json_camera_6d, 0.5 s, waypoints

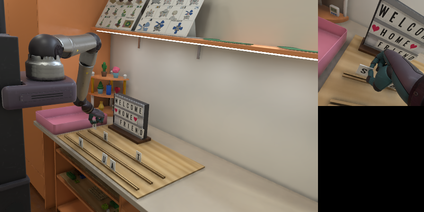R -389 113 1696, -15 85 51, 82 -19 55, 0, tips 18 38 106, 19 51 108, 7 44 67, -10 40 60, -21 40 54. Base. Camera 696, 8 -96 -28
{"arm": {"position": [-0.389, 0.113, 1.696], "rotation": [-0.560, -0.494, 0.665, 0.815, -0.186, 0.548], "gripper": 0.000, "thumb": [0.018, 0.038, 0.106], "index": [0.019, 0.051, 0.108], "middle": [0.007, 0.044, 0.067], "ring": [-0.010, 0.040, 0.060], "little": [-0.021, 0.040, 0.054]}, "base": [0.000, 0.000, 0.000]}

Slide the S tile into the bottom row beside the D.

{"arm": {"position": [-0.269, 0.136, 1.635], "rotation": [-0.560, -0.494, 0.665, 0.815, -0.184, 0.549], "gripper": 0.000, "thumb": [0.020, 0.054, 0.096], "index": [0.022, 0.037, 0.098], "middle": [0.007, 0.044, 0.063], "ring": [-0.010, 0.041, 0.057], "little": [-0.021, 0.041, 0.051]}, "base": [0.000, 0.000, 0.000]}
